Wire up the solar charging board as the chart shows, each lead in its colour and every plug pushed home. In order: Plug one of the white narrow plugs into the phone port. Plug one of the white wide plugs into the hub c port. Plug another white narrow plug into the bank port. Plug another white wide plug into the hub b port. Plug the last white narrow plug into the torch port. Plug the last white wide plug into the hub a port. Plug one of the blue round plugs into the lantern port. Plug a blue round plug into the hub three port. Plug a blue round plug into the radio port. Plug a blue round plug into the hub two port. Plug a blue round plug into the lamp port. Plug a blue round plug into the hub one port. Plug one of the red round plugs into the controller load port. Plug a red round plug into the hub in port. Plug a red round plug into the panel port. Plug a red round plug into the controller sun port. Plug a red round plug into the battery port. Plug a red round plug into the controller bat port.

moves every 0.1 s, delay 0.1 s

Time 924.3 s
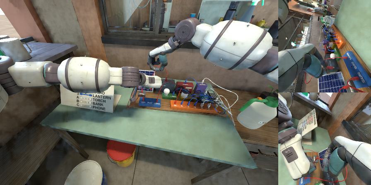C542 R523577383500600500425500566000t524548634i528564636m509556580e626543291 L519601378503569572401509495000t521453653i524431655m509444579e380546320

R499539498e503517496 L498532497501500496500e496528494
R499531498e502512497 L499528498501500496500i502508497
R499523499e501510498 L499523499501500497500
R500520499e501509498 L499519499500501497500
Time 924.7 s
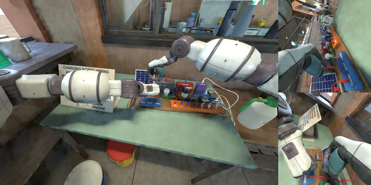C542 R523592382500600499425500566000t524548634i528564636m509556580e627550289 L518613377506569572401514495000t522452653i525431655m509444579e378556317

R500515500 L500515499
R500511499 L500511500501500498500
R500506499
hold
